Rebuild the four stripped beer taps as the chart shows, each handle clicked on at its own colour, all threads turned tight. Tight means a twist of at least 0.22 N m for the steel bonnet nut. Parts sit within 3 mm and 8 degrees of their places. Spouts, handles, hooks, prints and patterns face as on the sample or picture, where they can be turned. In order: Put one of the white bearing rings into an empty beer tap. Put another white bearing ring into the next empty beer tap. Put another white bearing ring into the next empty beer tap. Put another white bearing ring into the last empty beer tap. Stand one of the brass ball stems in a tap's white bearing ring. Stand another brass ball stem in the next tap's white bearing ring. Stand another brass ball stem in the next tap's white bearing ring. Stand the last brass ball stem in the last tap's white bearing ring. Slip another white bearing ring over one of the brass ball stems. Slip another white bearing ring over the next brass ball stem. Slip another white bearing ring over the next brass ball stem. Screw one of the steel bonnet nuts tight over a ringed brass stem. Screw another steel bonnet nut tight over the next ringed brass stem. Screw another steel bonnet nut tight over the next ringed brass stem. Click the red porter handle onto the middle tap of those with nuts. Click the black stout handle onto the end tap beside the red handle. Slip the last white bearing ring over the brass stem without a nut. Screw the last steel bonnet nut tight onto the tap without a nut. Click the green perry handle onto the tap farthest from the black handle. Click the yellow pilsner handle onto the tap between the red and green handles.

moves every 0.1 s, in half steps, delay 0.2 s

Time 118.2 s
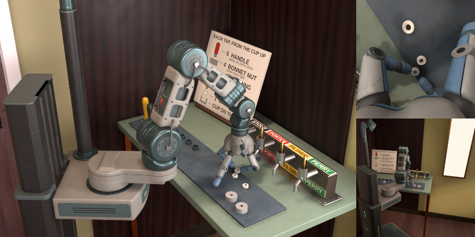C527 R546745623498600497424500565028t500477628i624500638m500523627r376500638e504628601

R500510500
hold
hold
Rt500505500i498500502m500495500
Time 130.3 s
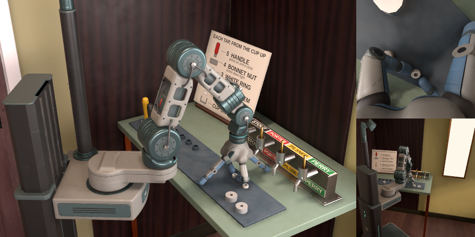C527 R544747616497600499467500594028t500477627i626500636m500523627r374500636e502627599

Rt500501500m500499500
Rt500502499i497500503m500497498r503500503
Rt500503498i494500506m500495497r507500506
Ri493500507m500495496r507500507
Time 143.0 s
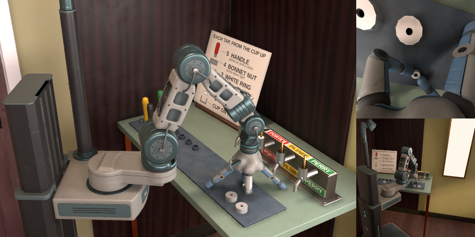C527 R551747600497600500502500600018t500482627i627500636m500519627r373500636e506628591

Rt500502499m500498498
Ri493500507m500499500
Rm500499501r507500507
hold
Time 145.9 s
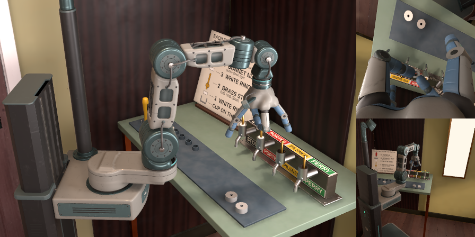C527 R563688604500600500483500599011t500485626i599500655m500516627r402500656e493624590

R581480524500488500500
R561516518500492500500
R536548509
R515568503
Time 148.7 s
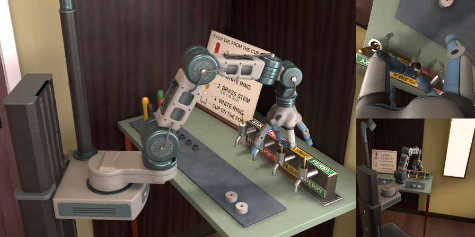C527 R581711610500600500475500597011t500485628i601500654m500515627r399500654e512631595

R500510500
R500510500
R500510500
R500510500
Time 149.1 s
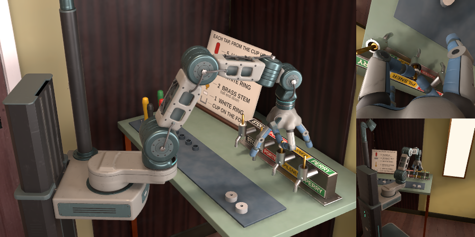C527 R581713610500600500475500597011t500485627i601500654m500515627r399500654e512631595

R500510500
R500510500
R499510498
R499510498
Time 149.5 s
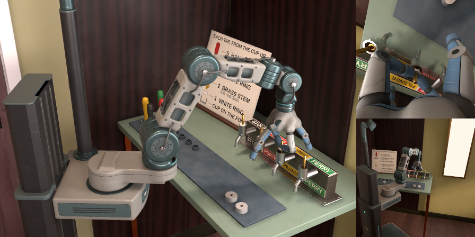C527 R581716610500600500475500597011t500485627i601500654m500515627r399500654e513632595

R500510500
R500510500
R500506500
hold
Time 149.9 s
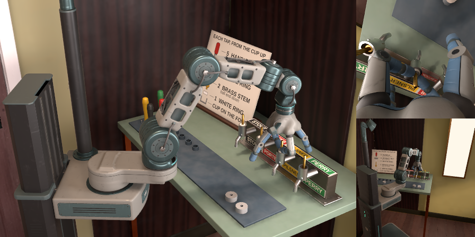C527 R581718610500600500475500597011t500485627i601500654m500515627r399500654e513632595

hold
Rt500501499m500499499
Rt500500501m500499500
Rt500498500m500502500
Rt500495500m500505500
Rt500493499i507500496m500507500r494500496
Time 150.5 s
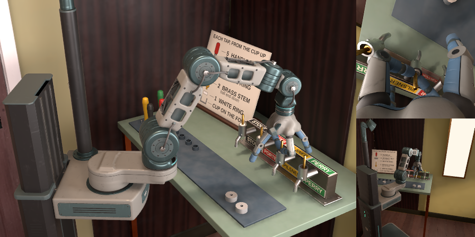C527 R581718610500600500475500597011t500485627i601500654m500515627r399500654e513632595

Rt500494500i515500491r486500492
Ri517500489r486500491
Ri515500489r487500491
Ri510500492r490500492
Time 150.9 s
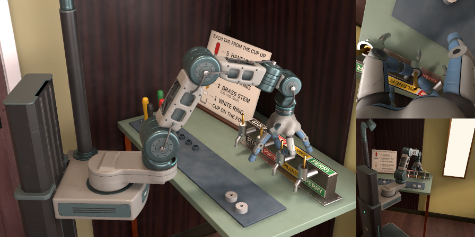C527 R581718610500600500475500597024t500478627i610500649m500521627r391500649e513632595

Ri507500494
R500494500r494500495
R500484500
R500468500
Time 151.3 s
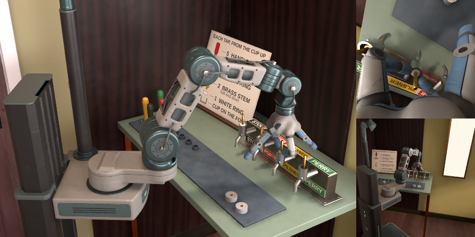C527 R581718610500600500475500597026t500477627i622500640m500522627r379500641e513632595

R500450500
R500438500r499500499
R500430500
R500436500
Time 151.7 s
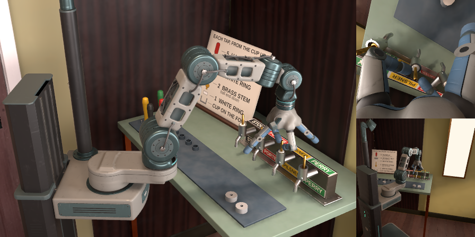C527 R581711610500600500475500597026t500477627i623500638m500522627r377500639e512631595

R499452498
R500472500
R500488500
hold
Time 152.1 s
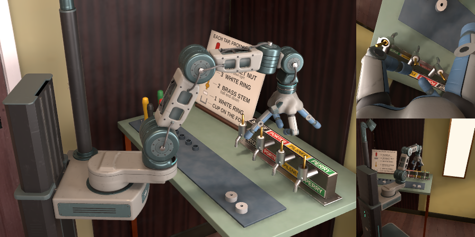C527 R581697610500600500475500597026t500477627i623500638m500522627r376500638e510630595

hold
Rt500498504i499500501m500503504r501500501
Rt500485519i492500507m500516520r508500507
Rt500463530i482500514m500542532r519500514
Rt500440526i474500517m500559528r527500517
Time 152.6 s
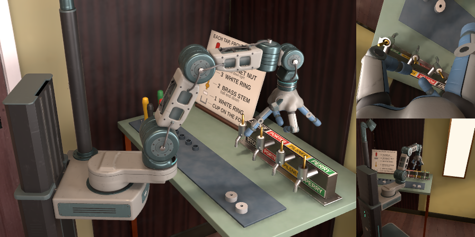C527 R581697610500600500475500597028t500476630i623500639m500523629r376500639e510630595

Rt500446512i476500513m500553514r524500513
Rt500466501i484500508r516500508
Rt500485497m500519497r507500503
hold
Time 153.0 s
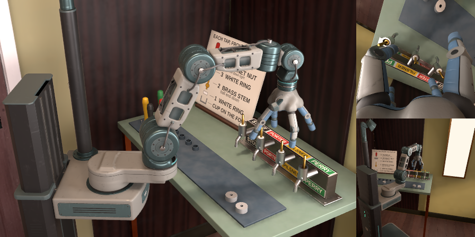C527 R581697610500600500475500597134t500422660i601500654m500574660r399500654e510630595

hold
R500494500t500512500i488500500m500490499r512500500
R498486501r513500500
R489482506500496500500t500512500i489500500m500489500r512500500
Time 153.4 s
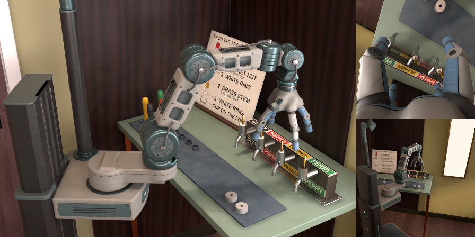C527 R581697610500600500475500597161t500407657i593500658m500592658r406500657e510630595

R480482514500494500500t500511499i490500499m500490499r511500499
R469486520500492500500t500511500i489500500m500489500r512500500
R462490526500490500500t500512500i489500500m500489500r512500500
R454492529500486500500t500512500i489500500m500488500r512500500
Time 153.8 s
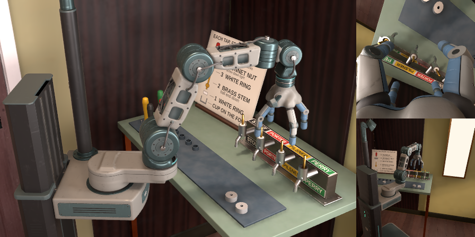C527 R578693611500600500473500596139t500422658i580500658m500580658r420500658e508629595

R448496534500484500500t500512500i489500500m500488500r512500500
R444498535500484500500t500512500i489500500m500489500r512500500
R444500535501482502500t500512500i489500500m500488500r512500500
R444502535500482503500t500512500i489500500m500488500r512500500
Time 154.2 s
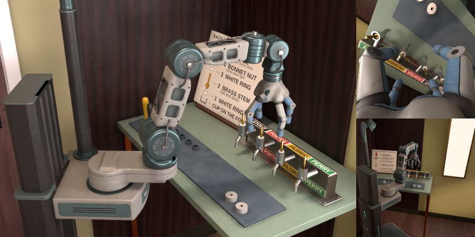C527 R567692618501600500462500592107t500439657i566500658m500564658r436500658e497625596

R446504536498482501500t500512500i489500500m500488500r512500500
R445506537500480500500t500512500i488500500m500488500r512500500
R444506535501480502500t500512500i488500500m500488500r512500500
R445506534501480502500t500507500i487500500m500487500r512500500
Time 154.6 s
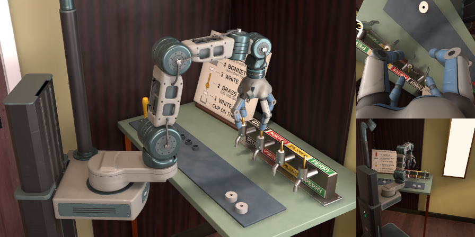C527 R557692625500600500451501587082t500452658i555500658m500553658r448500658e491624596

R446508536500480500500t500505500i487500500m500488500r511500500
R445510537498480501500t500504500i494500500m500494500r505500500
R444512535500480503500t500503500i494500500m500496500r504500500
R446512536501478502500t500506498i491500497m500491497r509500497
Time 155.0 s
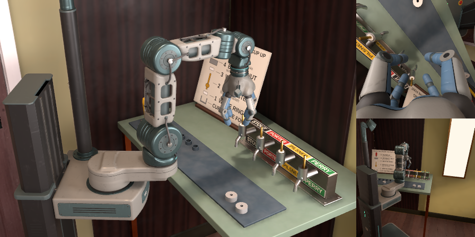C527 R543694634501600500437501578056t500463658i539500658m500537658r463500658e482623594

R445512534500478500500t500501500i497500500m500498500r502500500
R445514534500478500500t500499500i499500500
R446514536501480502500t500498501m500503501
R446516536501480502500
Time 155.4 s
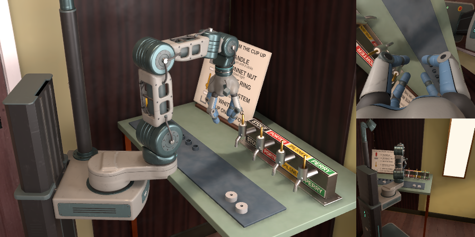C527 R531697642501600500425501566046t500467657i533500657m500532657r468500657e477623593

R446518536500478500500
R448518534500478500500
R447518533501480502500
R447520533501480502500
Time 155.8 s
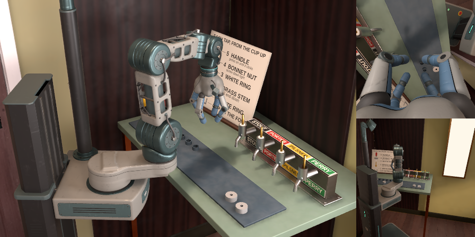C527 R521700648501600500417501555050t500466658i534500658m500534658r466500658e476623593

R447524533498480501500
R450526533500480500500
R450526533501480502500
R451528532501482502500
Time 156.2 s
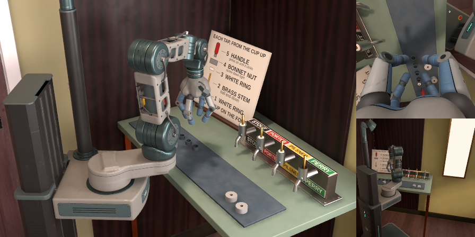C527 R508706657500600499408501540050t500466658i534500658m500534658r466500658e475623595

R453534531500482500500
R454536529500484500500
R459538526501484502500
R465542523501486502500
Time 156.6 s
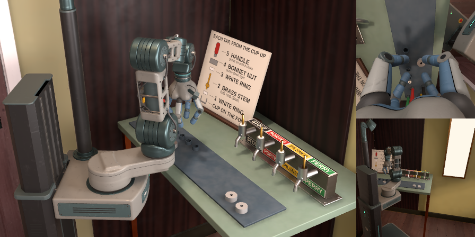C527 R498711663500600500404500528050t500466658i534500658m500535658r466500658e476623598

R471542518500488500500
R479540512500490500500
R486536509500492500500
R494530505500494500500
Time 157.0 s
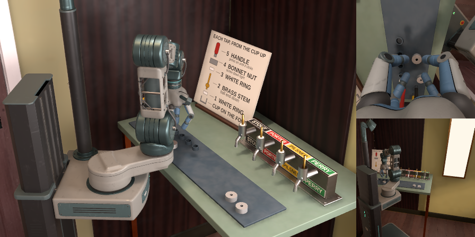C527 R490720668500600499402500518050t500466658i534500658m500535658r466500658e476623605

R498524501
R500518500
R499512498
R500506500
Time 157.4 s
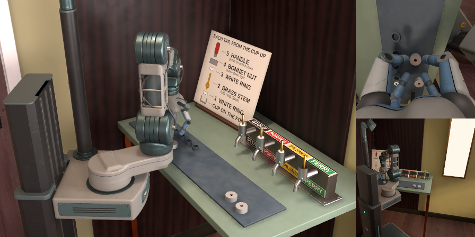C527 R488727669500600499401500513050t500466658i534500658m500535658r466500658e477623610

hold
hold
hold
R500516500
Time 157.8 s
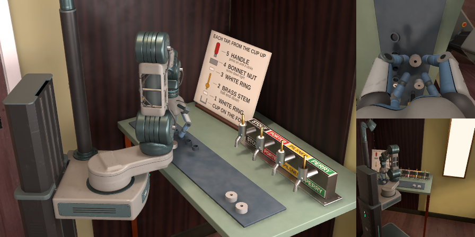C527 R488729669500600499401500513050t500466658i534500658m500535658r466500658e477623611

R500534500
R500538500e515504521
R500532500e515506516
R500524497503500500500e510504512
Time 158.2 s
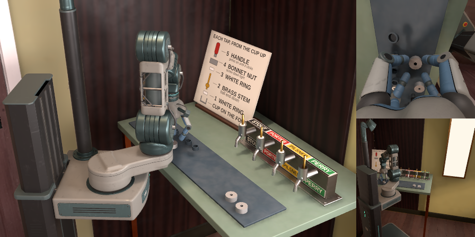C527 R488734669500600499401500513050t500466658i534500658m500535658r466500658e478623614

R500518500e508502509
R500512500e505502506
R502508499e504504505
Re501502502
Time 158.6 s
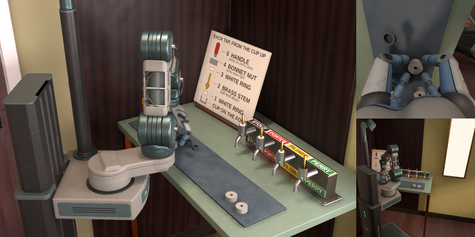C527 R488739669500600500401500513050t500466658i534500658m500535658r466500658e480624617

R500500500
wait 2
Rt500511500i489500500m500489500r511500500
Rt500503499i495500499m500495499r505500499
Rt500504500i496500500m500496500r504500500
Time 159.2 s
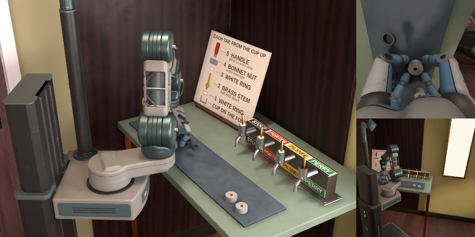C527 R488740669500600500401500513050t500466658i534500658m500534658r466500658e481624618

Rt500505500i495500500m500495500r505500500
Rt500506499i493500498m500493498r507500498
Rt500509497i487500495m500487495r513500495
Rt500509495i486500493m500486493r514500493
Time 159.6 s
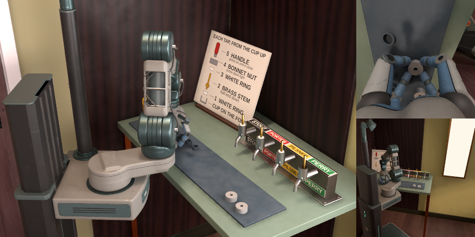C527 R488739669500600500401500513036t500473658i527500658m500527658r473500658e481624618

hold
Rr514500494
hold
Ri486500494m500486494r514500494
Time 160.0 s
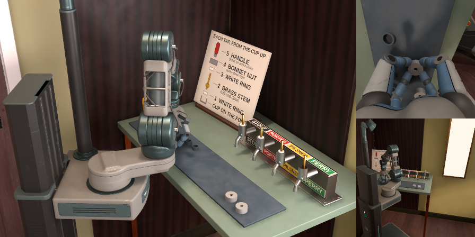C527 R488740669500600500401500513033t500474656i526500657m500526657r474500657e481624618

hold
Rt500509497r515500494
Rm500485494
Rr515500493
hold
R499492498
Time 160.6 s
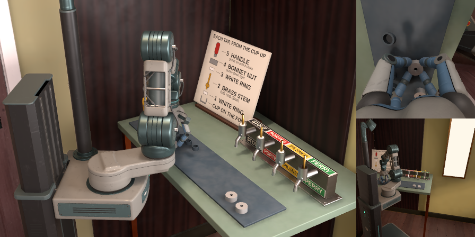C527 R488740669500600500401500513033t500474657i526500657m500526657r474500657e481624618

R499478498
R502460499500496500500
R507440499500488500500
R514424499500480500500
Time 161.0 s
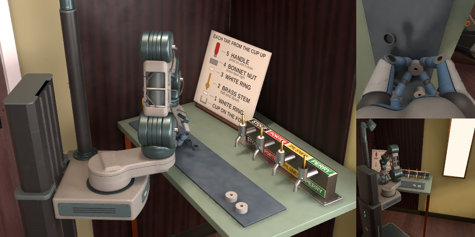C527 R488736669500600500401500513033t500474657i526500657m500526657r474500657e480623614

R525414495498472501500
R533414494498466501500
R545422492499466498500
R552430491499466498500
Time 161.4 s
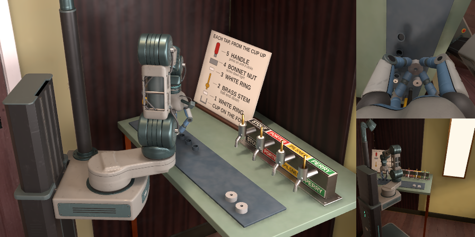C527 R491722668500600501400500499032t500474657i526500657m500525657r475500656e480623605

R556438490500464500500
R561448489500464500500
R565454488500466500500
R570460487497466500500
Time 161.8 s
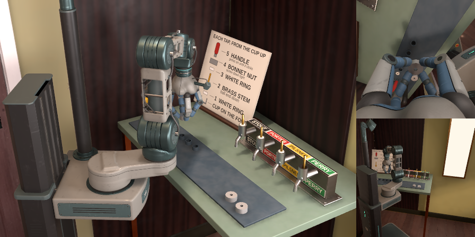C527 R502706667500600500404500473032t500474657i526500657m500525657r475500656e480623600

R572466488499464498500
R574472489500464500500
R577476487500466500500
R567482487500472500500
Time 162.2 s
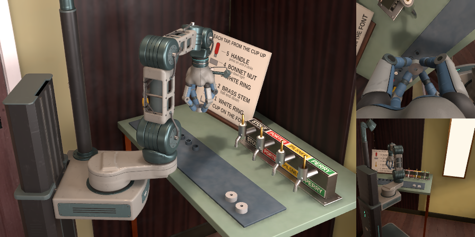C527 R517697664500600500414500449032t500474657i526500657m500525657r475500656e483623601

R546490491500480497500
R533496494500486497500
R533494496500488500500e532514495
R533494496500488500500e547536485
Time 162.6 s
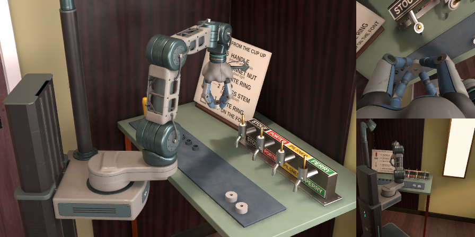C527 R531693661500600500427500432032t500475657i525500656m500525657r475500656e488624604

R529496492500488500500e544556485
R541502490502484499500e542562494
R568508489502476499500
R577518487502474499500
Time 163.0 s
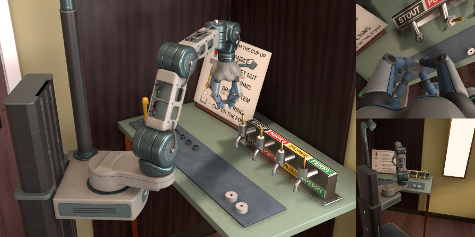C527 R539692660499600500435499424032t500475657i525500656m500525657r475500656e498635602

R562526491500478500500
R535524495500486500500
R516522497
R504514499
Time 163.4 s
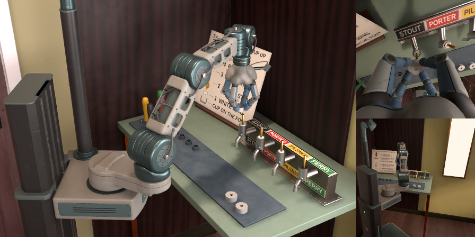C527 R553696658500600499449499414032t500475657i525500656m500525657r475500656e508641604

R500506500
hold
hold
hold
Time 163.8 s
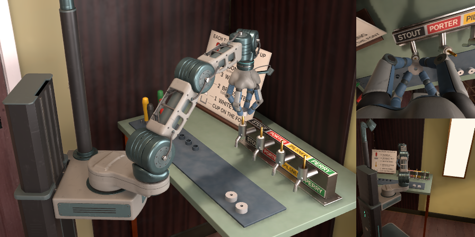C527 R554699658500600500450500414032t500475657i525500656m500525657r475500656e509643604

hold
R498502501e508500501
R498506501e508506501
R500510500e508506501
R499510498
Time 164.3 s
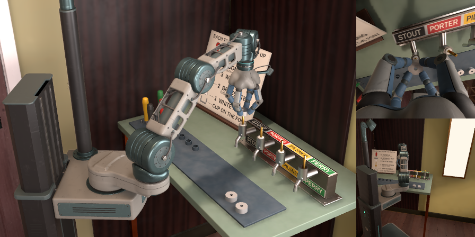C527 R554699658500600500450500414032t500475657i525500656m500525657r475500656e509643604

R500508500
R500508500
R500510500
R500510500
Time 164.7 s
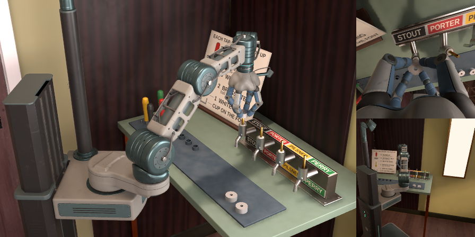C527 R554701658500600500450500414032t500475657i525500656m500525657r475500656e511645604

R500508500e506508501
R500508500e508508501
R502508499t500509496i486499494m500485493r514499494e508508501
R500510497e504510499
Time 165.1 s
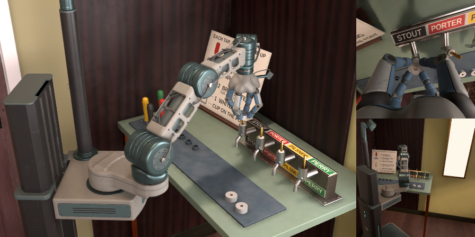C527 R554703658500600500450500414032t500475657i525500656m500525657r475500656e511647604

R498510501e507510502
R498510501
R500510500
R499512498
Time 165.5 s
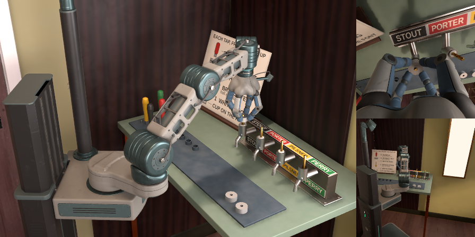C527 R554705658500600500450500414032t500475657i525500656m500525657r475500656e513649604

R500510500
R502510499
R500510500
R499510498
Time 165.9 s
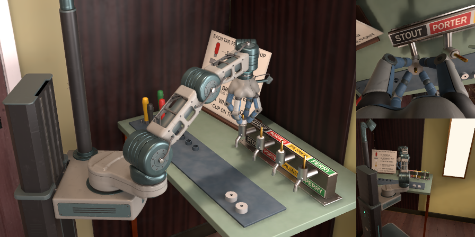C527 R554708658500600500450500414032t500475657i525500656m500525657r475500656e513651604

R500510500
R500510500
R500510500
R500510500
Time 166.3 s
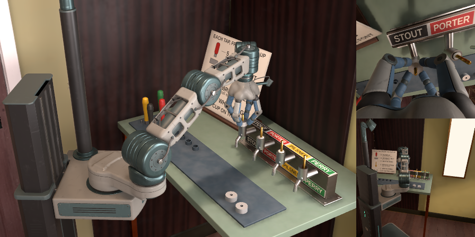C527 R554710658500600500450500414032t500475657i525500656m500525657r475500656e514654604

R500512500
R500500500i486499493r513499494
Ri486499494r513499495
Ri486499494r513499495
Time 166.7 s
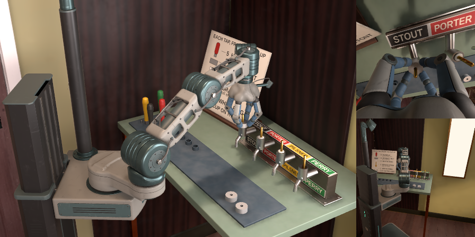C527 R554711658500600500450500414031t500475657i525500657m500525656r475500656e514655604

Ri486499494r513499495
Ri486499494r513499495
Ri486499493r513499494
Ri486499493r513499494
Ri486499493r513499494
Ri486499494r513499495
R500502503i486499494r513499494
Ri486499494r513498494
R497502503i486498494r513498495
R496502501i486498494r513498495
R496502498i485498494r513498495
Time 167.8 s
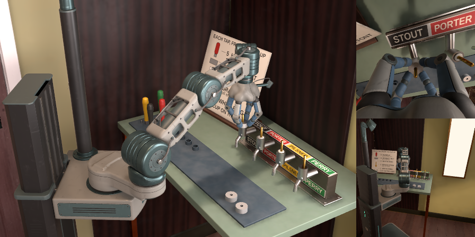C527 R554711658500600500450500414031t500475656i525500656m500525656r475500656e514655604

Ri485498494r513498495
R497502497i485498494r513498495
R500502497i485498494m501486494r512498495
R500502497500500500500i485498493r513498494
R502502499i485498493r513498494
Ri485498493r513498494
